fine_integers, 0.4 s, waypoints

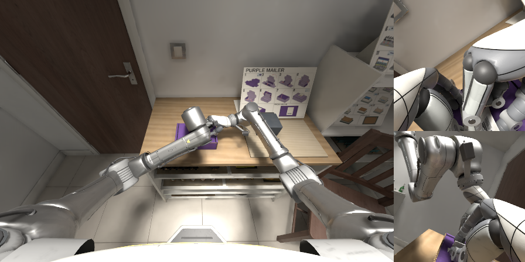R 573 -30 912, -23 67 -71, 3 73 68, 0, tips 17 38 132, 18 61 134, 7 48 69, -11 46 61. L 616 12 900, 3 1 -100, -99 -14 -3, 36, tips 14 -24 134, 25 -76 136, 6 -77 135, -11 -77 131. Base. Head 0 50. Camera 132 0 1471, 64 0 -77, 0 -100 0
57252,-3008,91242,804,-27067,-10758,36,1671,3831,13221,1782,6144,13357,725,4830,6900,-1094,4633,6138,61607,1224,90050,-23542,20476,-238,3583,1427,-2433,13399,2511,-7617,13562,645,-7656,13529,-1127,-7700,13140,0,0,0,23,8708

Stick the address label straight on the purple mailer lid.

57279,-3046,91240,802,-27065,-10762,2142,1381,2217,13384,1668,7107,13508,680,4658,7592,-1091,4337,7007,61556,1248,89732,-23528,20518,-124,3728,1434,-2382,13408,2511,-7821,13563,648,-7650,13532,-1129,-7695,13143,19,-1,0,48,8697
